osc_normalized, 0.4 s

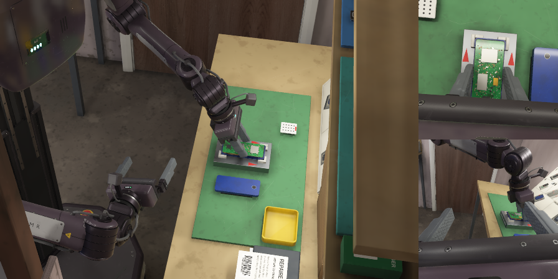R 382 26 175, -28 96 -7, 90 29 32, 110. L 478 302 57, 43 21 -88, 45 -90 0, 45. Base. Camera 1054 -736 1369, -37 56 -74, 82 58 3

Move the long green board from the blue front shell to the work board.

[0.000, -0.002, 0.000, 0.000, 0.000, 0.000, -1.00, -0.114, 0.234, 0.114, 0.000, 0.000, 0.000, 0.26, 0.000, 0.000, 0.000]
